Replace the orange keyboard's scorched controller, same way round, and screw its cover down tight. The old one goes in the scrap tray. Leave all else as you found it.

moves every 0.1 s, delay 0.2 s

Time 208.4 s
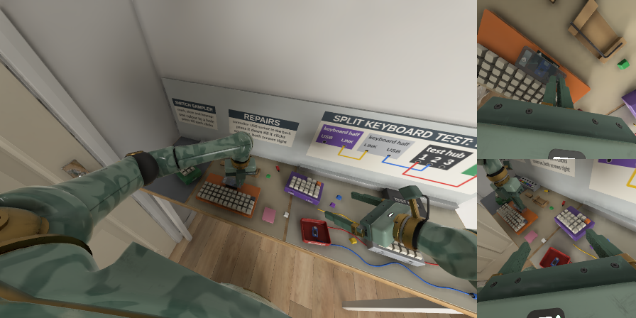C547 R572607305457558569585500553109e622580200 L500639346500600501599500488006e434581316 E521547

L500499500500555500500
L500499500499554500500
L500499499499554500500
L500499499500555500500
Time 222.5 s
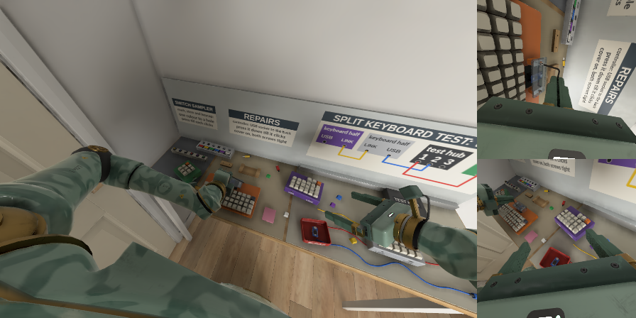C547 R572607305457558569585500553109e622580200 L490628349526550583527414544002e409573313 E521547

L500501501
L500503501499500501500
L500503500
L500502500
L500502500
L500502500
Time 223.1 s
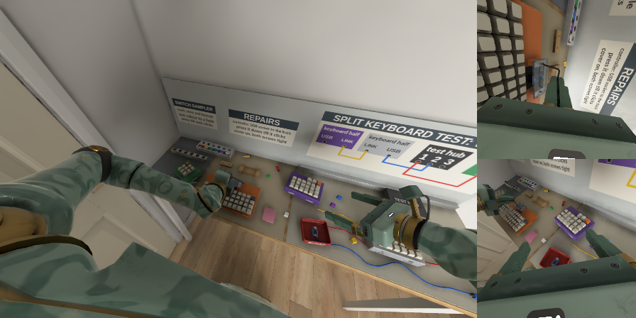C547 R572607305457558569585500553109e622580200 L490630350525551582528415544002e410574313 E521547

L501502501500496500500
L502501501500494500500
L501500500500499500500
L499500499500506499500
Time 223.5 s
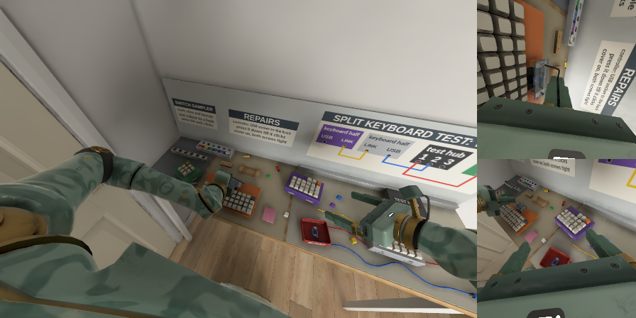C547 R572607305457558569585500553109e622580200 L490630350522551583526415545002e412576313 E521547

L498500498500509499500
L498500497499508500500
L500500498499501500500
L501500500500495500500
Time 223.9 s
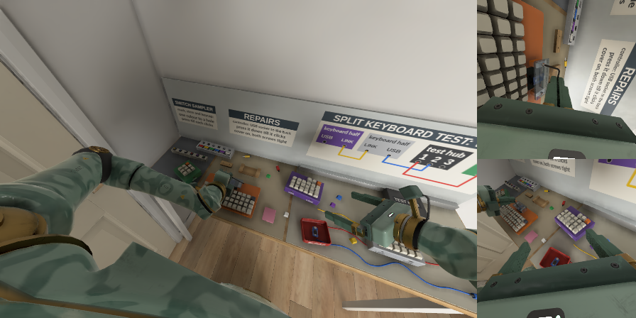C547 R572607305457558569585500553109e622580200 L490630350528550582529414543002e409573313 E521547

L501501500500495500500
L501502500
hold
hold
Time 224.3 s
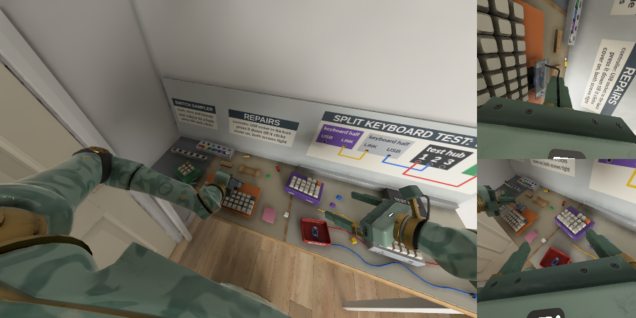C547 R572607305457558569585500553109e622580200 L490630350525550583528415544002e410575313 E521547

hold
L500502499499503500500
L499502498499507500500
L499502497499512499500e488483502
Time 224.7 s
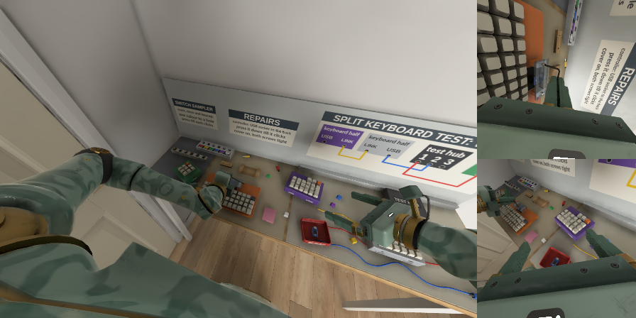C547 R572607305457558569585500553109e622580200 L490630350527550582529414543002e409574313 E521547

L498502497499516500500
L498502496498518500500
L497502496499518500500
L497502496499518501500
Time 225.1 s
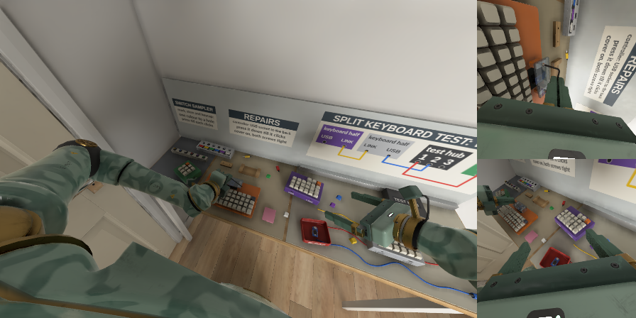C547 R572607305457558569585500553109e622580200 L489631349545550574537414536002e403566313 E521547

L497502497499518501500
L497501497500518501500
L496501497500518501500
L496501498500518501500
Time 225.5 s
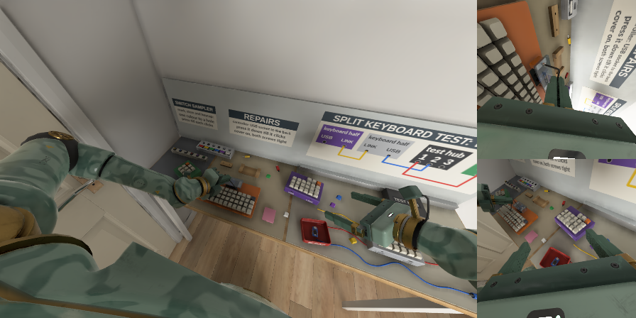C547 R572607305457558569585500553109e622580200 L488631347561550561544414526002e397561311 E521547

L496501498500517501500
L496501499501512501500
L497502499501507501500
hold
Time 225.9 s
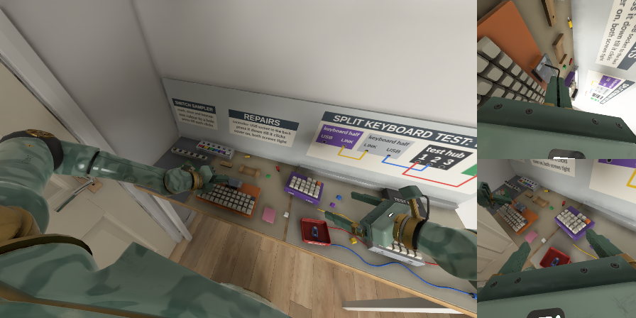C547 R572607305457558569585500553109e622580200 L487631346576550542550414513002e392558307 E521547

L499501500501500502500
L501501501500493501500
L502500502500486501500e510497510
L501500502500485501500
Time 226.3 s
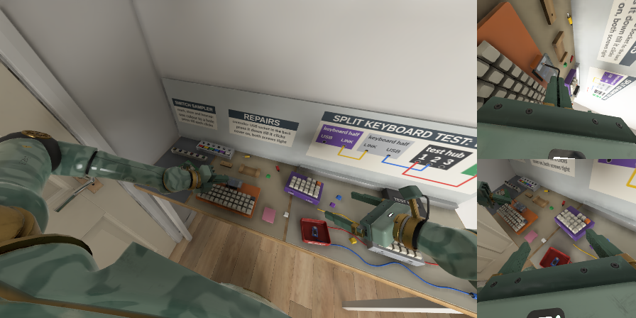C547 R572607305457558569585500553109e622580200 L487631346575551542550415513002e391558307 E521547

L501499502500487500500
L501497502500489500500
L500496502500492500500
L500496501500495500500
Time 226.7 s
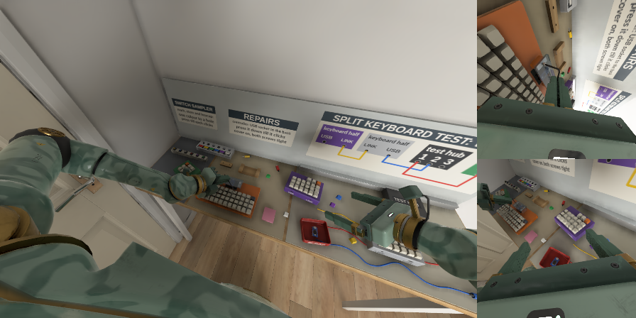C547 R572607305457558569585500553109e622580200 L488630347563551558546415525002e396559311 E521547

L501496499
L501497499500499500500
hold
hold
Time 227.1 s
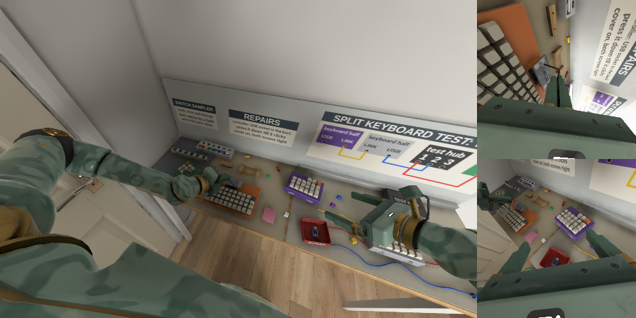C547 R572607305457558569585500553109e622580200 L488629347560551562545415527002e396559311 E521547

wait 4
L500497500
L502495500500499500500
L508496500500492500500e512503508
L513498499499486501500
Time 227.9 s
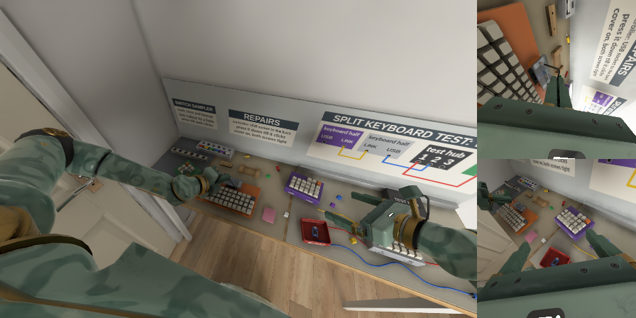C547 R572607305457558569585500553109e622580200 L488628347560551562545415527002e397559311 E521547

L516499498499483502500
L517500497499483501500
L517500497500483500500
L516500497501483500500
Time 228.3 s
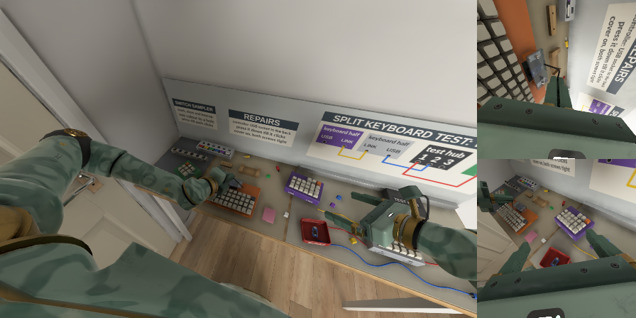C547 R572607305457558569585500553109e622580200 L493628347548553570540416536002e404563315 E521547

L516499497501482500500e535527501
L516499497501483500500
L515499497502484500500
L512500498502486500500
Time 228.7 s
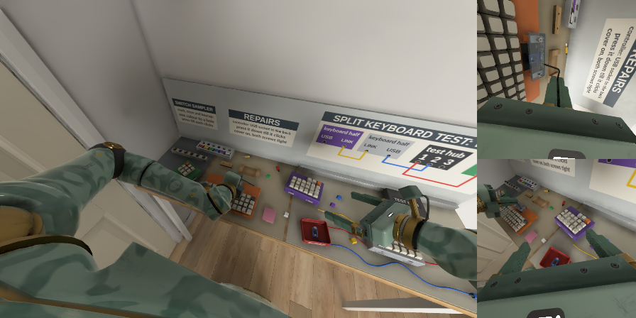C547 R572607305457558569585500553109e622580200 L502628346525553581528416546002e423578316 E521547

L507501499501492500500
L503502499
L500502500
L499501500
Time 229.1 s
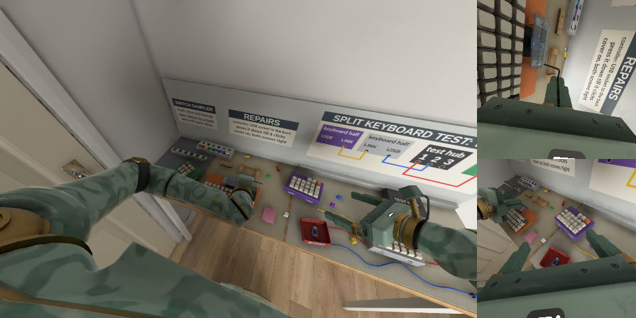C547 R572607305457558569585500553109e622580200 L506628345511551585520415549002e431585313 E521547

hold
hold
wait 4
L500501499500502498500
L500502499499504497500
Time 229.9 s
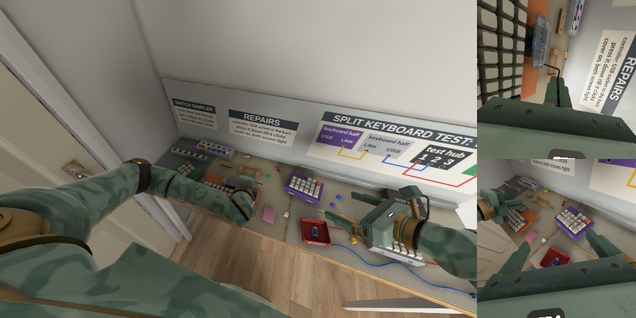C547 R572607305457558569585500553109e622580200 L506629345512551585520415548002e431585313 E521547

L500503499499504498500
L500503500
L500502500
L500502500500499500500
